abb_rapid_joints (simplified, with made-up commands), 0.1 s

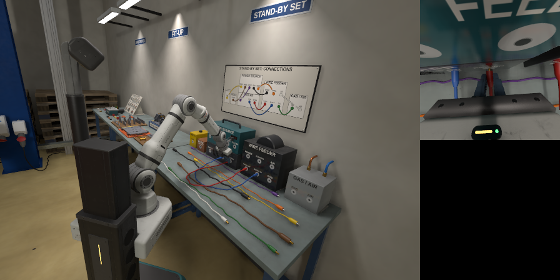R joints 29 33 98 -11 21 17, 623 -336 57, 37 -29 -89, -61 -79 1, 14. Torso joints 439. Base. Camera -637 -457 616, 93 19 -31, 23 -97 7
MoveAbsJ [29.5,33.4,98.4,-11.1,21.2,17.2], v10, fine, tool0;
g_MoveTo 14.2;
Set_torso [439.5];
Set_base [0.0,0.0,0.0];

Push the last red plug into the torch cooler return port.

MoveAbsJ [29.6,34.2,97.0,-11.1,21.3,17.0], v60, fine, tool0;
g_MoveTo 0.0;
